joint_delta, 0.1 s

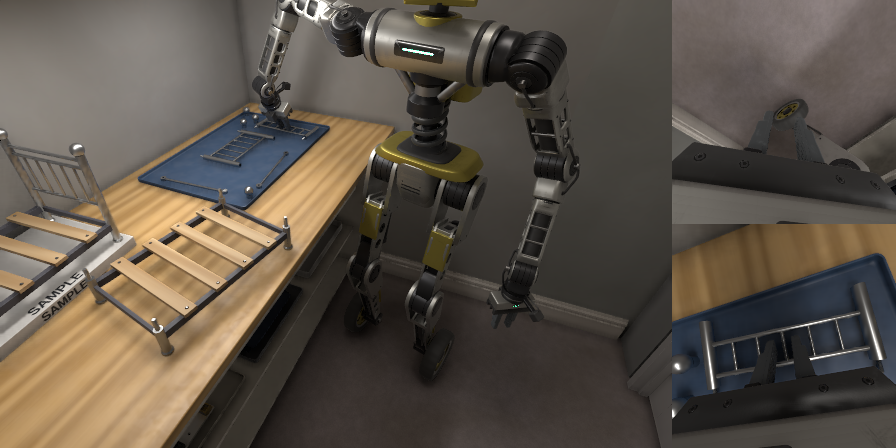R joints 58 113 -129 92 -97 47 -26, -72 -620 823, -49 -10 -87, -19 98 0, 22. L joints -33 18 -2 64 -153 33 -146, 49 350 512, 0 0 -100, 71 -71 0, 30. Torso joints 469. Base. Camera 906 397 1430, -62 -48 -62, -62 79 0

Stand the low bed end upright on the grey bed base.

R504497494498499498502500 L499500501502499501501500 B500500500
